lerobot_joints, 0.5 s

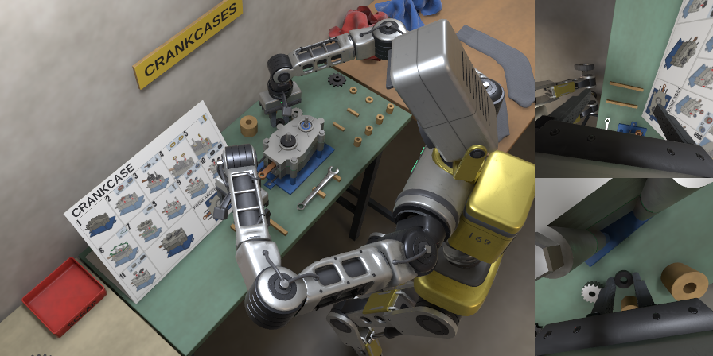R joints 85 28 -97 71 89 -79 -100, 538 -159 23, 0 0 -100, 58 81 0, 30. L joints 122 56 -112 110 108 -89 130, 407 247 192, 0 0 -100, 98 -19 0, 110. Torso joints 378. Base. Camera 40 769 1282, 28 -48 -83, -87 -50 0
{"right_j1.pos": 84.9, "right_j2.pos": 27.6, "right_j3.pos": -97.2, "right_j4.pos": 71.4, "right_j5.pos": 88.9, "right_j6.pos": -79.5, "right_j7.pos": -100.0, "right_grip.pos": 28, "left_j1.pos": 121.8, "left_j2.pos": 55.7, "left_j3.pos": -112.1, "left_j4.pos": 110.1, "left_j5.pos": 107.9, "left_j6.pos": -88.5, "left_j7.pos": 129.6, "left_grip.pos": 100, "t1.pos": 377.8, "forward.pos": 0.0, "left.pos": 0.0, "turn_left.pos": 0.0}

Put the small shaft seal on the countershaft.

{"right_j1.pos": 94.3, "right_j2.pos": 30.7, "right_j3.pos": -94.5, "right_j4.pos": 80.9, "right_j5.pos": 94.2, "right_j6.pos": -88.3, "right_j7.pos": -94.2, "right_grip.pos": 20, "left_j1.pos": 122.0, "left_j2.pos": 55.7, "left_j3.pos": -112.0, "left_j4.pos": 110.0, "left_j5.pos": 108.0, "left_j6.pos": -88.7, "left_j7.pos": 129.5, "left_grip.pos": 100, "t1.pos": 376.1, "forward.pos": 0.2, "left.pos": 0.1, "turn_left.pos": 0.0}
